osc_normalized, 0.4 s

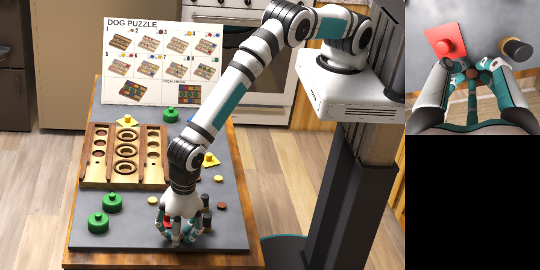R 549 451 37, -1 0 -100, -37 93 0, 32, tips 0 -24 147, 23 -7 146, 14 20 147, -14 19 147, -22 -7 147. Base. Camera 664 1519 1033, -11 -83 -54, -99 8 9

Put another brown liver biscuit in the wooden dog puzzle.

[0.003, 0.000, -0.022, 0.003, -0.006, 0.001, 0.90, 0.000, 0.035, 0.000, -0.032, 0.007, 0.001, -0.014, -0.018, 0.001, 0.019, -0.025, 0.001, 0.032, 0.013, 0.005, 0.000, 0.000, 0.000]
